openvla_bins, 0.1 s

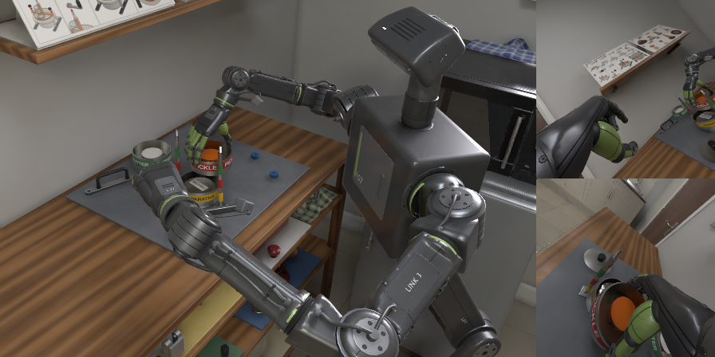R -160 -72 1515, -6 82 56, -67 38 -63, 96, tips 15 -19 119, 22 110 121, 4 111 123, -13 107 121, -28 103 103. L -205 24 1000, -38 23 90, 32 94 -10, 23, tips 15 -20 125, 15 -74 125, 6 -43 74, -9 -40 66, -21 -39 60. Base. Camera 933, 5 -83 -56

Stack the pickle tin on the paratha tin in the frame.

123 134 122 128 128 128 255 128 128 128 128 128 128 128 128 128 128 128 128 128 128 128 128 128 128 128 128 128 62 128 128 128 128 128 128 128 128 128 128 128 128 128 128 128 128 128 128
